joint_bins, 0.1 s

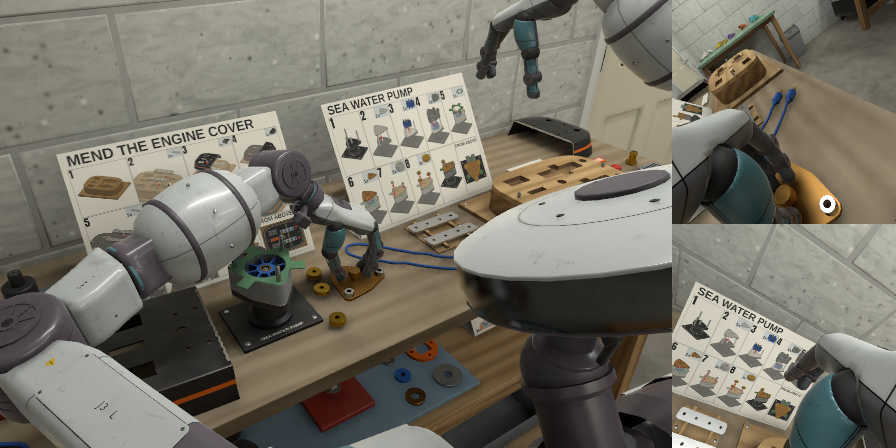R joints 140 59 -61 95 79 -99 32, 751 -379 344, 0 0 -100, 100 0 0, 119, tips 21 -12 152, 30 128 154, 6 128 154. L joints 124 36 -80 100 107 -63 -29, 711 -41 31, 0 -4 -100, 0 100 -4, 27, tips 22 -34 153, 33 -82 154, 9 -81 154. Torso joints 270. Camera -56 305 632, 80 -33 -51, -39 -92 -2

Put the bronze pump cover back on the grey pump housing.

128 128 128 128 128 128 128 255 128 128 128 128 128 128 128 128 128 128 128 128 128 128 128 128 43 128 127 128 128 129 128 128 129 128 128
